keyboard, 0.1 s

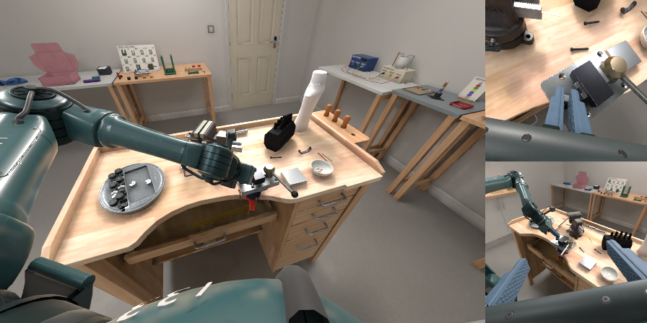R 403 130 193, -82 27 50, 45 -24 86, 110. L -1 394 385, 26 77 58, 92 -1 -40, 8. Base. Head 14 41. Camera 777, 0 66 75, 100 0 0

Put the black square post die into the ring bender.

L> f1 s1 i1 l1 x7
